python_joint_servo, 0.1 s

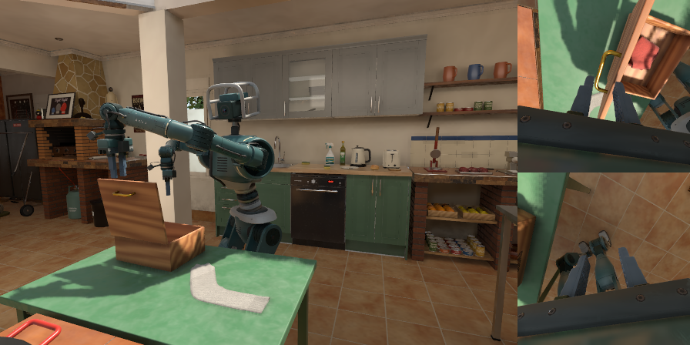R joints 121 71 -120 139 -84 82 -100, 297 -254 202, 0 0 -100, -25 -97 0, 43. L joints 108 21 -88 53 101 -107 -18, 576 174 368, -3 -2 -100, -79 -61 3, 29. Torso joints 420. Base. Camera 705 1305 498, -52 -84 -13, -85 53 -1
right.servo_j([2.118, 1.239, -2.097, 2.434, -1.463, 1.440, -1.745])
right.gripper.move(0.043)
left.servo_j([1.886, 0.365, -1.540, 0.929, 1.757, -1.870, -0.316])
left.gripper.move(0.029)
torso.move(0.420)
base.move(0.000, 0.000, 0.000)

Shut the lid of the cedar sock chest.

right.servo_j([2.119, 1.240, -2.096, 2.436, -1.462, 1.441, -1.744])
left.servo_j([1.870, 0.314, -1.547, 0.776, 1.727, -1.879, -0.502])
